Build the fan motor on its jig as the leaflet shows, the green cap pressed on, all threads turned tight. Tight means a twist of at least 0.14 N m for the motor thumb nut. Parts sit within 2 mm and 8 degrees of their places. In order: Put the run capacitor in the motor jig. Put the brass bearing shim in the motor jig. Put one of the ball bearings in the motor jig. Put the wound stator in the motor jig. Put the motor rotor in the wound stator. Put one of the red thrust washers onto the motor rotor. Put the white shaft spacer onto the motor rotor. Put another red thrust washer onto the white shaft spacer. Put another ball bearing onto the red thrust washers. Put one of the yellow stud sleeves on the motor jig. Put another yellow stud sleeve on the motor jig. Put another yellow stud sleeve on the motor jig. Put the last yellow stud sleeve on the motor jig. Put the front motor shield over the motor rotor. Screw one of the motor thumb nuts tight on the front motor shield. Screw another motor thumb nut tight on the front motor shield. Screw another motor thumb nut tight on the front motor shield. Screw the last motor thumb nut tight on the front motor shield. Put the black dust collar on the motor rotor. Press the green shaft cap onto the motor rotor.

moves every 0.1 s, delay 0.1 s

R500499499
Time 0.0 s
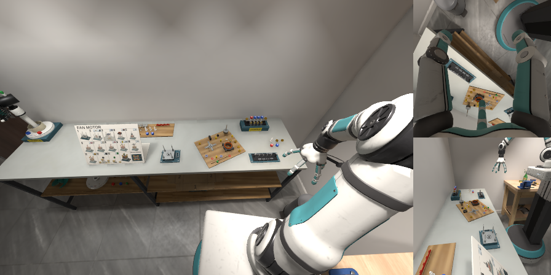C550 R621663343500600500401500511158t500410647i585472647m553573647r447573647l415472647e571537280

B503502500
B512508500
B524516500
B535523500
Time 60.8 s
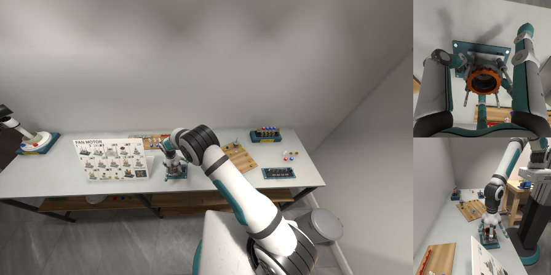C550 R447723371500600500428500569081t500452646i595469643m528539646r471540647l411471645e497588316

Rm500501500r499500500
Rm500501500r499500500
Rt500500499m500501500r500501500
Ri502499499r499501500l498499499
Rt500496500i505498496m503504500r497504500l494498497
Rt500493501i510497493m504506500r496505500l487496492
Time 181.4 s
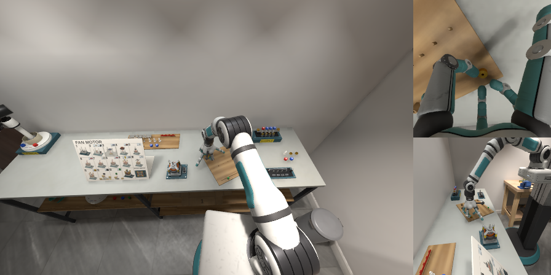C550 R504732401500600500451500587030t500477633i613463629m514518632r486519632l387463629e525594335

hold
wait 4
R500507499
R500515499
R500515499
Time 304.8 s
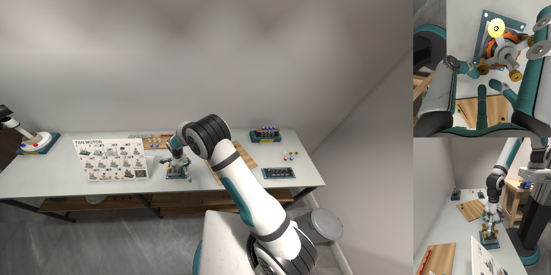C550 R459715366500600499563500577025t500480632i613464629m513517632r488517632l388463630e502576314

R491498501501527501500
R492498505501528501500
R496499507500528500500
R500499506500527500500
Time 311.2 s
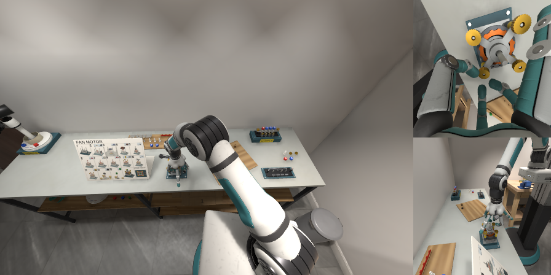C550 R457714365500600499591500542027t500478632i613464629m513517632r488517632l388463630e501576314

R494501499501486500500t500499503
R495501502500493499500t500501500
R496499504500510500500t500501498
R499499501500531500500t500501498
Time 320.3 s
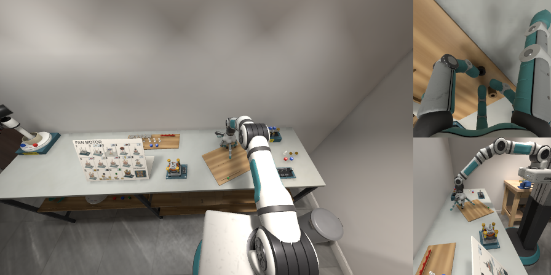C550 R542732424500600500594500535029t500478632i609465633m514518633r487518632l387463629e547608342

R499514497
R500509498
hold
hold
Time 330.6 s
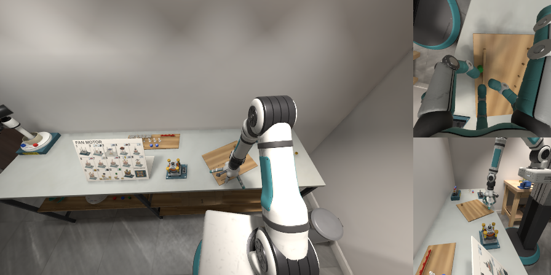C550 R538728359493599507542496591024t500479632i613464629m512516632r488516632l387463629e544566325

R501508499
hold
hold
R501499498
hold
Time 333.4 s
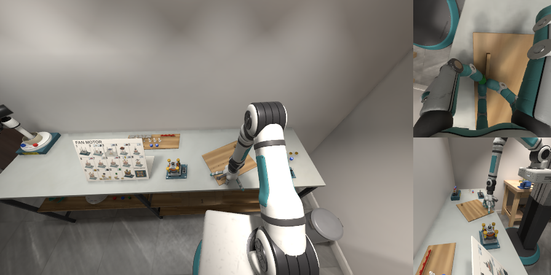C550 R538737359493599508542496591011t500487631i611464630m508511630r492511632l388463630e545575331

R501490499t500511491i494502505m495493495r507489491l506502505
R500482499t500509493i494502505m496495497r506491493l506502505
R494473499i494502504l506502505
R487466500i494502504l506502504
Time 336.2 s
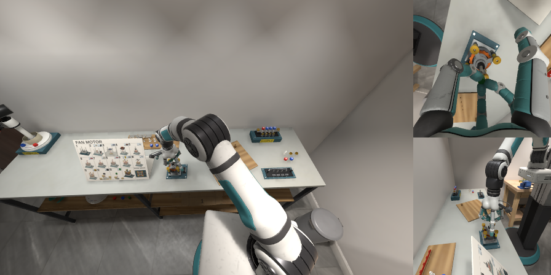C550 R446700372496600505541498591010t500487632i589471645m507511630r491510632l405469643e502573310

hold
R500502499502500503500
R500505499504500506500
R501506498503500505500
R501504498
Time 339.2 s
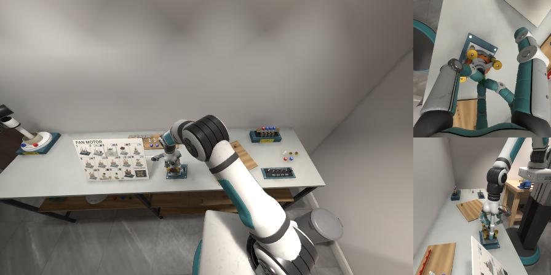C550 R445707373490599509541497591010t500488631i589471645m507510630r491510631l400468640e501575312

hold
hold
R502504498
R502500498
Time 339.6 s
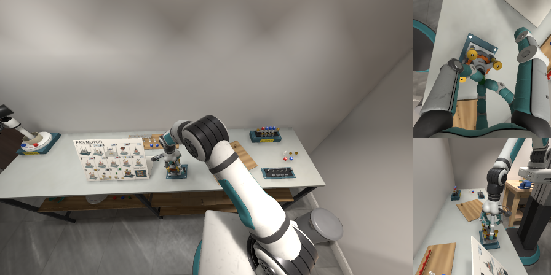C550 R445707373490599509541496591010t500488631i589471645m507511630r491510631l400468640e501575313

R502498499
R502497499
R501496498t500520480i499500500m490485485r513483482
Rt500517484i498501501m492488488r511486485l501500501
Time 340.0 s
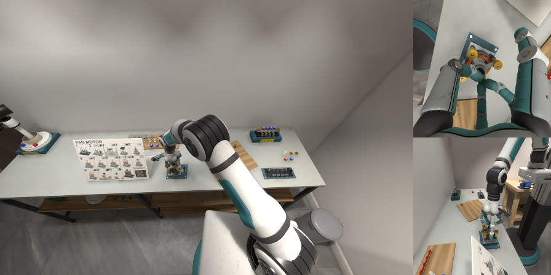C550 R446706373490599508541497591009t500488632i589471645m507511630r491510632l400468640e502574311

R501496499
Rt500519481i500500501m491486486r513484482
Rt500521478i501500500m489484484r514482480l499500499
Rl499500499
Rl501500500
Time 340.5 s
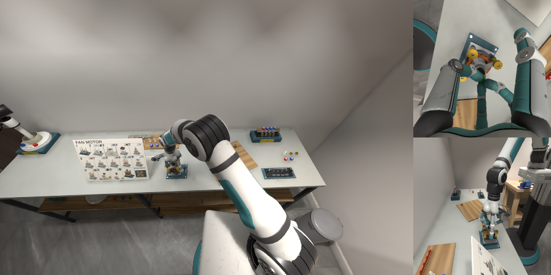C550 R446706372490599508541497591009t500488632i589471646m507510630r491510632l401468641e502574311

Rl503501502
Rt500517484m492488488r511486485
R501498499t500506495m497495496r504495495l499500500
R501500499t500499500m500501500r500501500
hold
Rt500499500m501501500r499501500l499500499
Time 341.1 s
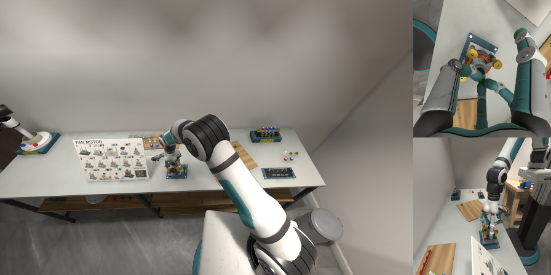C550 R446706373490599508541497591011t500487632i589471646m507511631r491511633l401468641e502574311

Rt500499500m501501500
Rt500497499m502503500r498502499
Rt500494500i508497496m504505501r497504500l494498496
Rt500494500i513496492l492497494
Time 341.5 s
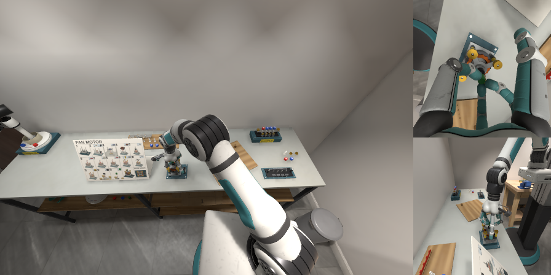C550 R446706373490599508541497591015t500484632i589471646m508513631r490512632l405470643e502574312

Rt500497500i513496492m502502501r499503500l486495489
Ri513496491m501501501r500501500
Rt500501500i513496490l491497493
hold
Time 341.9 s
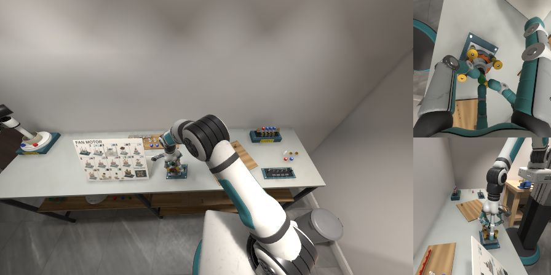C550 R446706373490599508541497591023t500480632i604467636m511516632r488516632l395466636e502574312

Ri507498494
Rl496499496
R501497499t500498500m502502500r499502500l496499496
R501489499t500494500i501499499m504504500r497505500
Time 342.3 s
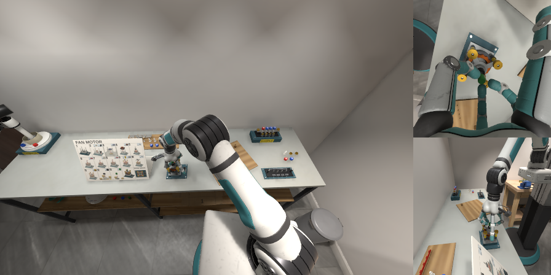C550 R446706373490599508541497591023t500481632i612464630m511516632r488516632l391465632e502574312

R502478498t500491500m505507500r495507500
R505466494t500489501m506509501r494509501
R511460487t500491502m505508502r495507502
R521462477t500495501
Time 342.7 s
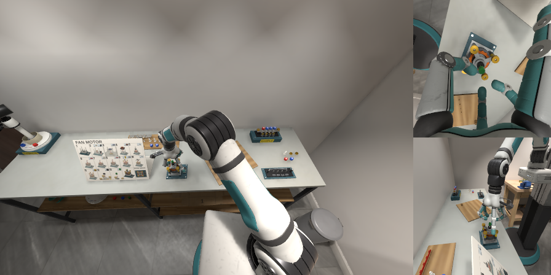C550 R448694370490599508541497591044t500469633i613463629m517524633r482524633l391465633e506565306

R529470467m502502501
R533476463r499501500
R533479463
R529482468
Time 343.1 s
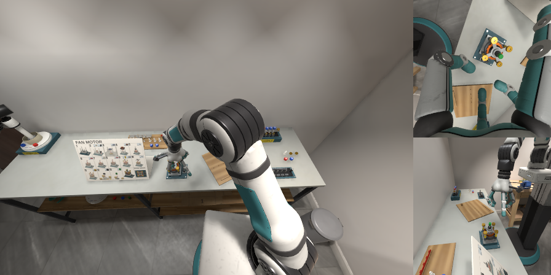C550 R459683358489599509541497591049t500467634i613463629m519526634r481526634l391465633e514553298

R522486475
R512493485
hold
hold
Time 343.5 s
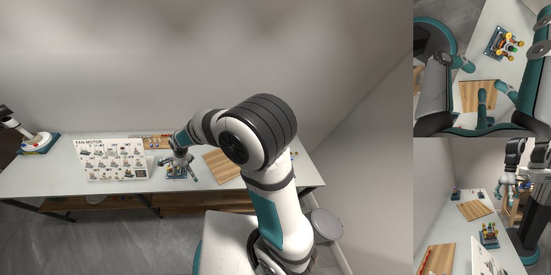C550 R466679349490599508541497591049t500467634i613463629m519526634r481526634l391465633e521544290

R501499500
hold
hold
hold
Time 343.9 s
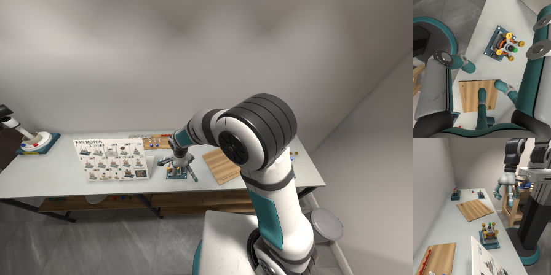C550 R467679349490599508541497591049t500467634i613463629m519526634r481526634l391465633e521545290

hold
hold
hold
hold
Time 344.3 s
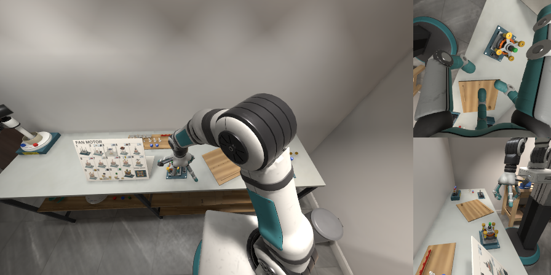C550 R466679349490599508541497591049t500467634i613463629m519526634r481526634l391465633e521545290

hold
hold
hold
hold
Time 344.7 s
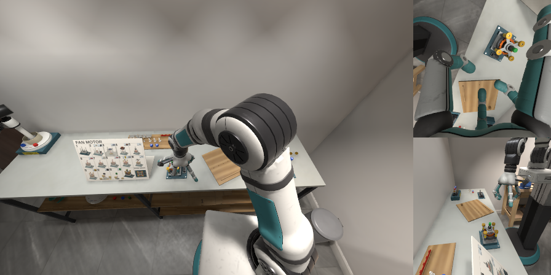C550 R466679349490599508541497591049t500467634i613463629m519526634r481526634l391465633e521545290

done
